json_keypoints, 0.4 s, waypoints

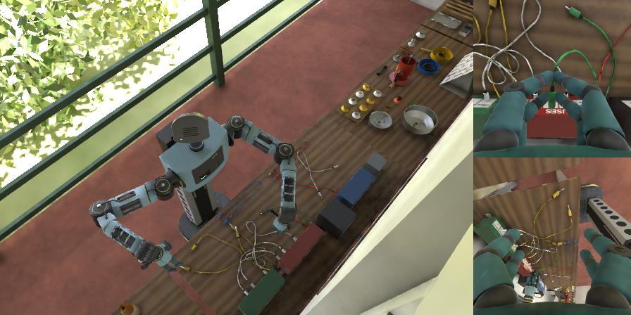R 299 -410 1137, 5 26 -96, -98 18 0, 88, tips 19 -52 131, 19 52 131, -19 52 132, -19 -52 132. L 515 77 955, -14 0 -99, -1 100 0, 0, tips 18 7 130, 19 -5 131, -19 -12 131, -19 12 131. Base. Camera 833 -454 2594, -40 35 -85, 72 70 -5
{"right": {"points": [293.8, -441.9, 1252.6, 352.3, -419.6, 1136.9, 246.2, -400.6, 1137.2], "thumb": [18.5, -51.9, 131.1], "index": [18.6, 52.1, 131.2], "middle": [-18.6, 52.2, 131.6], "ring": [-18.6, -52.3, 131.6]}, "left": {"points": [531.6, 76.5, 1073.5, 514.6, 86.9, 954.7, 514.8, 66.9, 954.6], "thumb": [18.1, 7.3, 130.4], "index": [18.6, -5.4, 131.1], "middle": [-18.6, -11.6, 130.8], "ring": [-18.6, 11.8, 131.3]}, "base": [0.0, 0.0, 0.000]}

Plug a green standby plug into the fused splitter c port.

{"right": {"points": [293.8, -441.9, 1252.4, 352.4, -419.6, 1136.7, 246.0, -400.5, 1136.9], "thumb": [18.7, -52.1, 131.0], "index": [18.6, 52.6, 131.0], "middle": [-18.6, 52.7, 130.9]}, "left": {"points": [559.5, 73.0, 980.9, 544.3, 83.3, 861.9, 544.5, 63.3, 861.8], "thumb": [18.1, 5.1, 129.5], "index": [18.6, -1.4, 129.1], "middle": [-18.6, -6.1, 128.6], "ring": [-18.6, 6.0, 129.1]}, "base": [0.1, 0.2, 0.000]}
